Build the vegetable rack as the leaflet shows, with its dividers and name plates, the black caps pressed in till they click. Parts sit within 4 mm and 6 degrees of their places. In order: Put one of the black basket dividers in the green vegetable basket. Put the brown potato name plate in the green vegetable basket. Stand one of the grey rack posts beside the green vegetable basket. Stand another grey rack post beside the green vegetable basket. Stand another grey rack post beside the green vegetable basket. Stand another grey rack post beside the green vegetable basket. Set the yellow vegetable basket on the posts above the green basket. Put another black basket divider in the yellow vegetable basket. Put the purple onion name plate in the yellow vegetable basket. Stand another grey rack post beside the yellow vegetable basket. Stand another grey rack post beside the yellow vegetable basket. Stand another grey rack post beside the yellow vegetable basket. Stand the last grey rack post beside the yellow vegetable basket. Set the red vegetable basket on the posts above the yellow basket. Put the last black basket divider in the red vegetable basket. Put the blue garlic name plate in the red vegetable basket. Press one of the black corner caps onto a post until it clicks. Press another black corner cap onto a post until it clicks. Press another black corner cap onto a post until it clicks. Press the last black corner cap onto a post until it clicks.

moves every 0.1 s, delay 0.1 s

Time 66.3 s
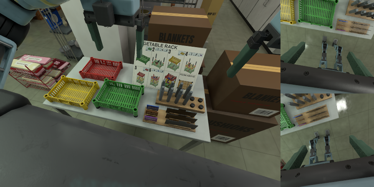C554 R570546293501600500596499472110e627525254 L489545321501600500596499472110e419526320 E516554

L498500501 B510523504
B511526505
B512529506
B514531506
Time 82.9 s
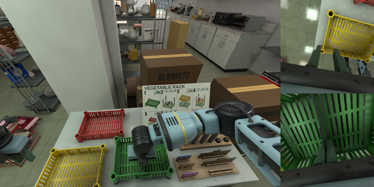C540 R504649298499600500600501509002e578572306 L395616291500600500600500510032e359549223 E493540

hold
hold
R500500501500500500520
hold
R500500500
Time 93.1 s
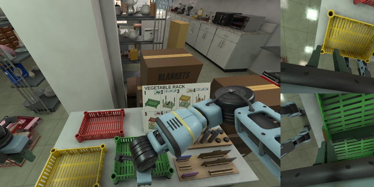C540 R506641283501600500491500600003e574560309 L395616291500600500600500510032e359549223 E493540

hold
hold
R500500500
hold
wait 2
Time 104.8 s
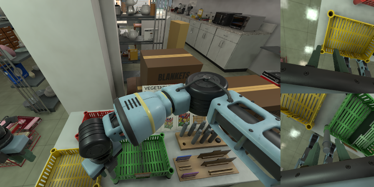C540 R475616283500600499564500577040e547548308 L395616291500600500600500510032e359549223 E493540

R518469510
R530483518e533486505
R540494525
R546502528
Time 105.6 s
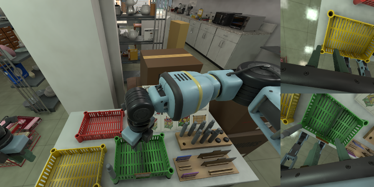C540 R505607301500600499564500577040e578541310 L395616291500600500600500510032e359549223 E493540

R547506529501500500500e547501487
R548507528e545503484
R548507528e541503483
R547506528e537502482
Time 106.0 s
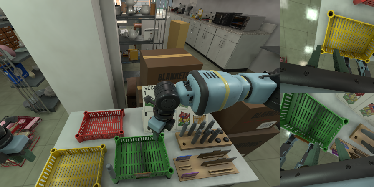C540 R527610314500600500563500577040e603542303 L395616291500600500600500510032e359549223 E493540

R547507528e534504481
R547506529e531502481
R548507528e527503482
R546509527e523504483
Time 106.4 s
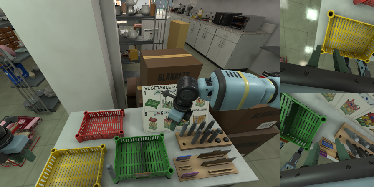C540 R548613326500600499563500577040e616543294 L395616291500600500600500510032e359549223 E493540

R544510527
R536515521
R524517513
R512512507
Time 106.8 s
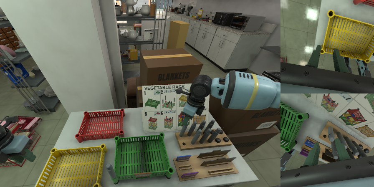C540 R563619336500600499563500577040e622546290 L395616291500600500600500510032e359549223 E493540

hold
hold
R499500500
hold
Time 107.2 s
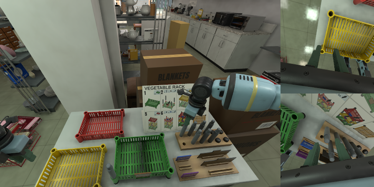C540 R564621337501600500563500577040e622547290 L395616291500600500600500510032e359549223 E493540

R500502500
R500507500
R500513501500499501500
R500520501
R500525500
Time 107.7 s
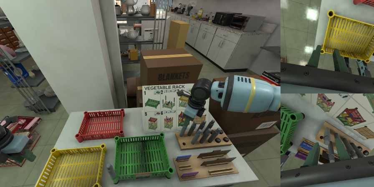C540 R564623337500600500563500578040e622548290 L395616291500600500600500510032e359549223 E493540

R500527500e496508503
R500525500
R500520500
R500514500
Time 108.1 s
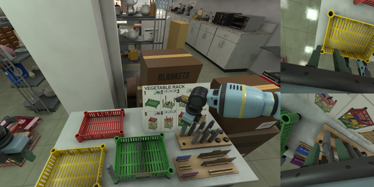C540 R564634337500600500563500578040e620552291 L395616291500600500600500510032e359549223 E493540

R500507500
R500502500
hold
hold
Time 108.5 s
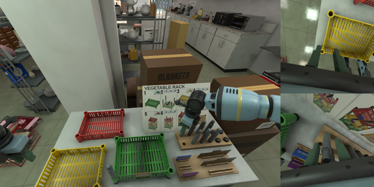C540 R564638337500600500563500578040e620554291 L395616291500600500600500510032e359549223 E493540

R500500500501500500460
hold
hold
hold
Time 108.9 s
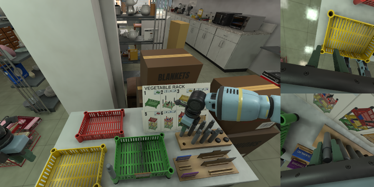C540 R564638337500600501563500578021e620554291 L395616291500600500600500510032e359549223 E493540

R500498500
R500489500
R498477500
R492467499
R483462498
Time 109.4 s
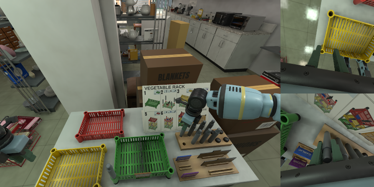C540 R564633337500600501563500578021e621552291 L395616291500600500600500510032e359549223 E493540

R470464496e487484511
R459470495e479485517
R453477494e473489520
R452483494499501500500e468493521
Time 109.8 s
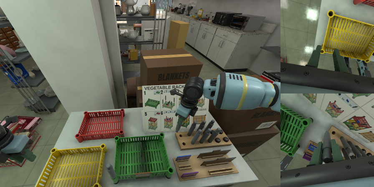C540 R549617335500600501563499578021e613545297 L395616291500600500600500510032e359549223 E493540

R450487494
R449492494
R448497494
R448499494e457499516
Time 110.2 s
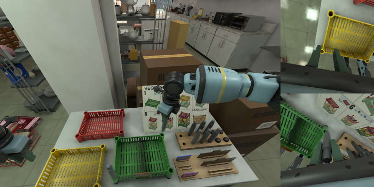C540 R531613332500600500563500577021e601544303 L395616291500600500600500510032e359549223 E493540

R448499493
R448499494
R448500494
R449500494
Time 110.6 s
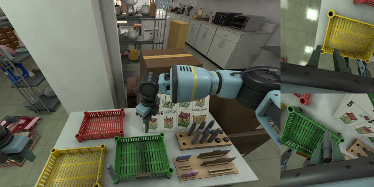C540 R508612330500600500563500577021e582544310 L395616291500600500600500510032e359549223 E493540

R449500493e452500503
R449500493e451499500
R450502494501501500500
R454506495
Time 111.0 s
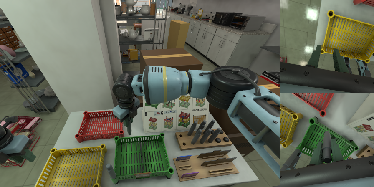C540 R483612326500600500564500577021e555545310 L395616291500600500600500510032e359549223 E493540

R468511496
R482512498500500501500
R493509499
R498503500
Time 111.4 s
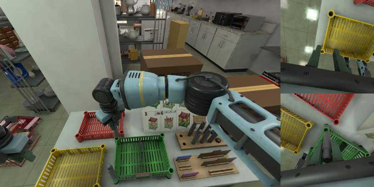C540 R472616325500600501564499577021e546548308 L395616291500600500600500510032e359549223 E493540

hold
hold
hold
R500502500
R500505501
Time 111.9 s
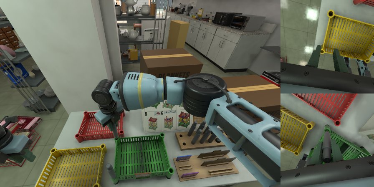C540 R471617325500600501564500577021e546549308 L395616291500600500600500510032e359549223 E493540

R500506501
R500505500
R500505499
R500505500
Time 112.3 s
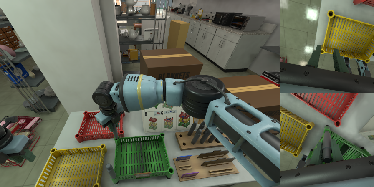C540 R471619325500600501564500577021e545550308 L395616291500600500600500510032e359549223 E493540

R500505500
R500505500
R500506500
R500506500
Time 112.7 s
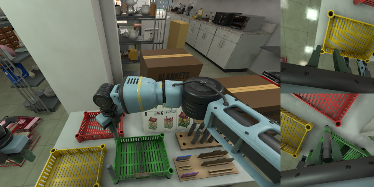C540 R471622325500600501564500577021e545552308 L395616291500600500600500510032e359549223 E493540

R500505500
R500505500
R500505500
R500506500
